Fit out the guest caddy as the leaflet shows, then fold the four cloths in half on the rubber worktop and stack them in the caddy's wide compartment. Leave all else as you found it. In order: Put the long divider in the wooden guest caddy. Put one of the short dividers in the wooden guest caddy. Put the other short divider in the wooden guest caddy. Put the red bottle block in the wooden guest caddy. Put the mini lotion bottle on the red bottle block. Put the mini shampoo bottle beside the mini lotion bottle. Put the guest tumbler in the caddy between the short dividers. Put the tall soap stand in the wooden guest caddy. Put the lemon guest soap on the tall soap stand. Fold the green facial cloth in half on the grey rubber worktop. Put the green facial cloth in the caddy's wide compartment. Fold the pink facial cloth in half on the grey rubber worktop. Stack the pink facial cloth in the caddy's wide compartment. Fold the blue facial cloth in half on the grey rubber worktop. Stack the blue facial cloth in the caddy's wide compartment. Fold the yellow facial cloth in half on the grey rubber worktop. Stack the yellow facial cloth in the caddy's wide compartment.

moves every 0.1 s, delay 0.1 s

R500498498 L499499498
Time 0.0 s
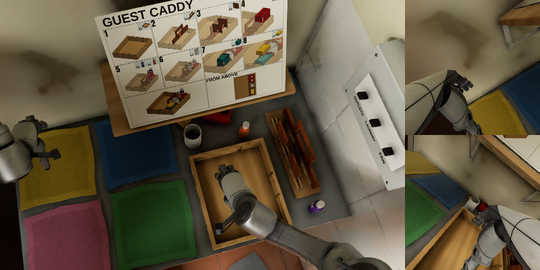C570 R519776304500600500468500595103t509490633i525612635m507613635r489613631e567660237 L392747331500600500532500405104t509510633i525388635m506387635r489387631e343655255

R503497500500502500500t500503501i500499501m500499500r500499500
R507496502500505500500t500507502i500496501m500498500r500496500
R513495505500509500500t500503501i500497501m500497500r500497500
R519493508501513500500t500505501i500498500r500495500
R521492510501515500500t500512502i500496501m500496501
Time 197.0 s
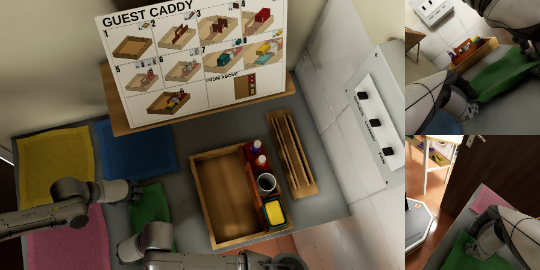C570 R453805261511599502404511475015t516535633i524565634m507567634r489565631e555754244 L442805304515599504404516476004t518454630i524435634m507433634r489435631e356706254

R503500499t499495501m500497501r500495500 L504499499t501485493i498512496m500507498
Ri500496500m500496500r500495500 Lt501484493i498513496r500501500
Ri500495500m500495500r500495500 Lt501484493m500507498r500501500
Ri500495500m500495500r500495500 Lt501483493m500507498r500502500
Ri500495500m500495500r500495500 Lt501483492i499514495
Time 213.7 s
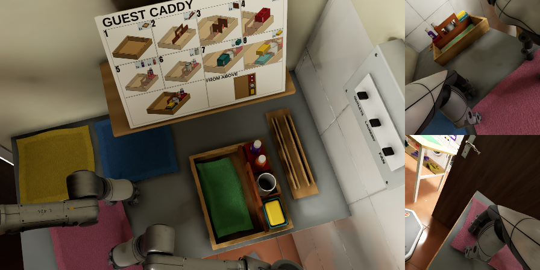C570 R449805258496600499403496475033t515527634i524577636m507577635r489577631e557759239 L438804302477597493406476476037t514475634i525421636m507422636r489423631e371692263

R526501506t498490500 L524498505i500502500e520503510
R526501506 L525499505e522502510
R527501506i500501501 L525499505
R526500505t500502500 L524498505
R526500505t501506500i501501500m500496499 L524498505
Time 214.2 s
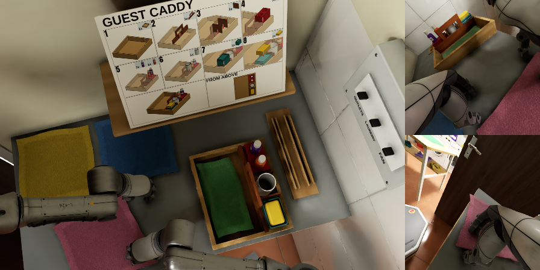C570 R462805261496600499403496475044t513518634i525578636m507579636r489577631e568757236 L451804306477597493406476476036t514475634i525423636m507423636r489423631e381693268

R525500505 L524499505
R524500506t501504500m500497500 L523499504
R520500505i500497500m500497500 L519499503
R515500503 L513499502
R508500501i499497500 L506499501
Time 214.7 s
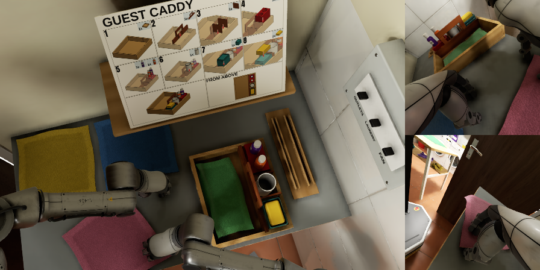C570 R473805264496600499403496475037t514524634i525578636m507578636r489577631e576754234 L462804308477597493406476476036t514475634i525423636m507423636r489423631e390695271

Ri499497499 L502499499
Ri499497499m499497499
Ri500497499
hold
Ri500498500
L501500499
Rm500498500 L501500500
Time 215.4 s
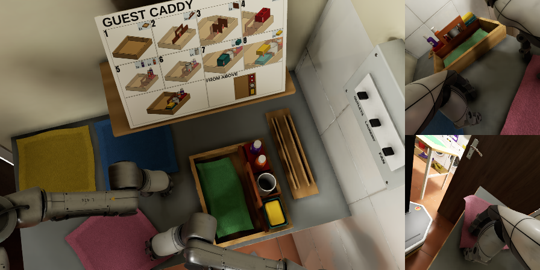C570 R474805264497600499403496475035t514524634i525576635m506576635r489577631e576754234 L463804309477597494406476476036t514475634i525423636m507423636r489423631e390695271

hold
Rm501499500 L501499499
hold
Ri500499500
R501498499 L500497499e504498501
R500494499 L499493498
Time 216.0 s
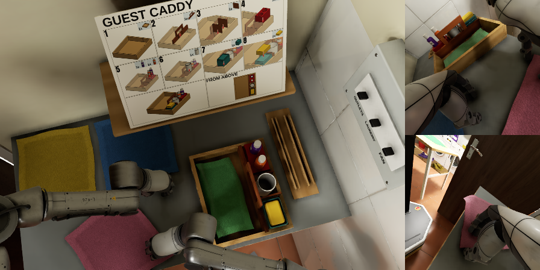C570 R474805264497600499403497475035t514524634i525576635m507576635r489577631e576754234 L463804309477597494406476476036t514475634i525423636m507423636r489423631e391695271

R499491498 L499490498
R497489497i500501500m500501500 L496490497500500499500
R490489496500500501500t500501500i500501500r500499500 L489492495501500496500t500499500i500501500m500501500r500501500
R480492494499500503500 L479495493503500492500
R472494492499500503500t500502500i500499500m500499500r500498500 L470498491503500489500t500497499i500502499r500502500
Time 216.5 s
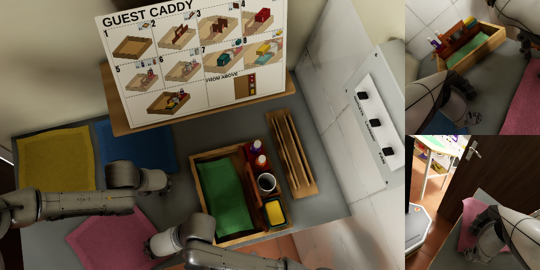C570 R471800263495600499403495475035t514525634i525576635m507576635r489577631e574753236 L460799308481598495405480476035t514475634i525424636m507423636r489423631e382692268

R468496491499500503500t500507499i500496500m500498500 L465499489503500488500t500499500i500501500m500502500
R469498491500500501500t500502500i500499500m499500500 L467500489503500489500i500501500e461505481
R475501492501500499500m499500500 L474503491502500492500e476503487
R482503494501500497500 L483504493501500495500e486504492
R489504496501500497500m500499500 L490504495500500497500
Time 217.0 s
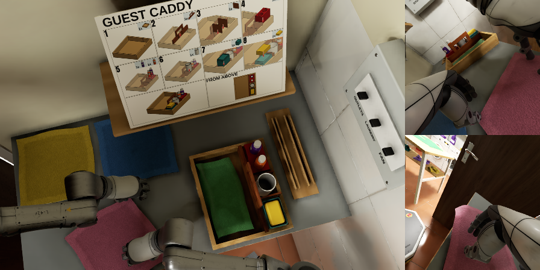C570 R455800259495600498403494475031t515528634i525575635m506575635r489575631e562756240 L444800304500600500403500475032t515474634i525425635m507425636r489425631e363694259

R494503497t500499500 L494503496
hold
hold
hold
hold
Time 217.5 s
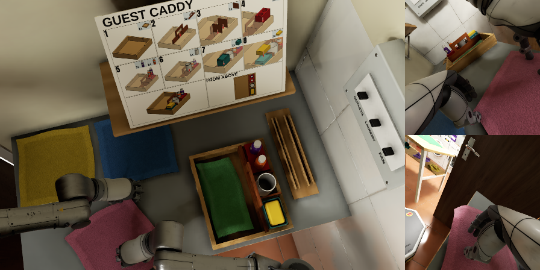C570 R453801259497600499403496475032t515527634i525575635m506574635r489575631e560757240 L442801303502600500403502475032t515474634i525425635m507425636r489425631e362695258

hold
R502500499 L502499498
R503500499 L503499497
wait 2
R501499499
hold
R502499499500499500500 L499500496501499500500
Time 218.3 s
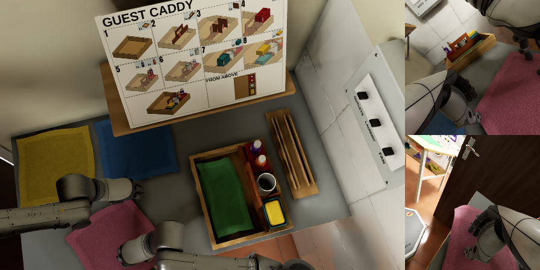C570 R453801259497600499403496475032t515527634i525575635m506574635r489575631e561757240 L442801303502600500403501475032t515474634i525425635m507425636r489425631e362695259

R503500500500496500500 L497500491501498500500
R505501500500494500500 L495501486500498500500
R505501500500492500500 L494502484500497500500
R504502500501492500500 L496503486500497500500
R503503500500494500500 L498504492500497500500
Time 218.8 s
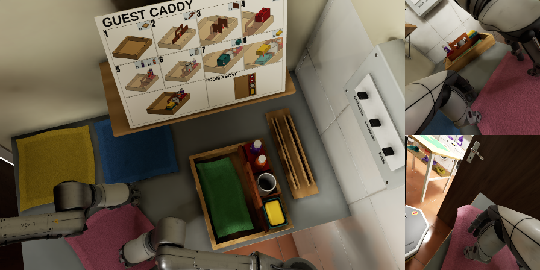C570 R455802259497600499406496465032t515527634i525575635m506574635r489575631e561754241 L439802298501600501404501471032t515474634i525425635m507425636r489425631e354700253

R502504499500496500500 L500505496
R502505499 L501505498
R501506499 L501505499
R501505499 L501504499
L501503498
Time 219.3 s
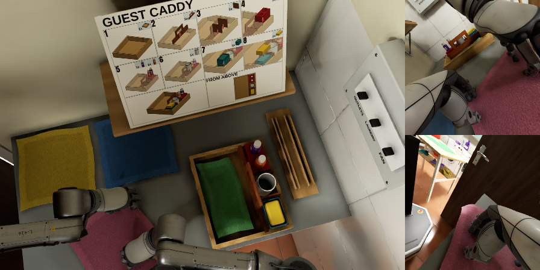C570 R456805259497600499408496461032t515526634i525575635m506574635r489575631e560755241 L439805297501600500405501469031t515474634i525426635m507426635r489425631e353704253

Lm500499500
R501502499500501500500 L503502500500501500500
R502502500500502500500 L506502501
R504502501499503500500 L510502503500503500500m500498500
R505502502499504501500 L513501505500504500500t501497499i500498500
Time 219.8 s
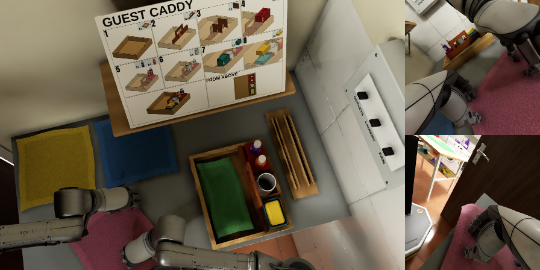C570 R456805260497600499407497463031t515527634i525575635m506574635r489575631e561755241 L440805298501600500405501470034t514477635i525427635m507426635r489425631e356703255

R506502502500505501500 L516502507500504500500t501494499i500497501
R507502502500506500500i500499500m501500500 L516502506500505500500t501493499m500498501
R507502503500506500500t499496501 L516501506501505499500t501493499e524492515
R506501503500505500500t499494501 L517501506501505499500t501490498i500501500m500500501r500503500e522497513
R506501503500505500500t499492501 L517501505500505500500t501488498i500505499m500503500r500507500e519501511
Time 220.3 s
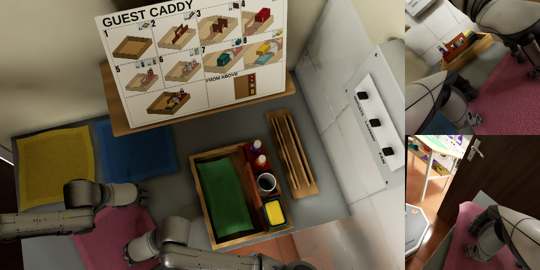C570 R457805261496600499405496470027t516532633i525576636m507575635r489575631e563756239 L446805301501600500403501478034t514477634i525427635m507426635r489425631e365698260

R506501504500506500500t498491501i500498500 L517502505500505500500t501487498e516505509
R506501504500506500500t498491502m499499500 L517501505500505499500t501490499
R506501504500505500500t498491502i499498500 L517500504500505499500t500495500r500503500
R506502504500505500500 L516502504500505500500t500499500i500498501
R506502504500506500500t498491501 L517501505501505500500m500499501r500502500
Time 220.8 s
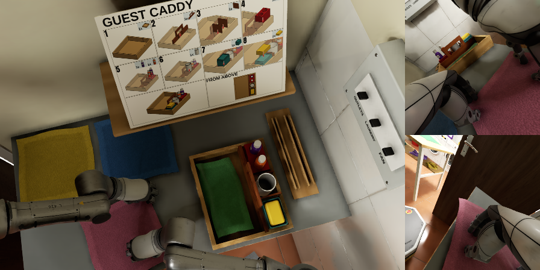C570 R459805263496600499402496481029t515529634i525574636m506575635r489575631e566758237 L455805304502600500401502487022t515470634i524433634m507430634r489432631e372702265

R506502505500506499500t498490501 L517501504501505500500r500502500
R506502505501506500500 L516501504500505500500t500498500
R505502504501505500500t498489501 L515501503500504499500
R505502503500503500500 L512501502500503499500
R504502502500502500500i500500499 L508501501
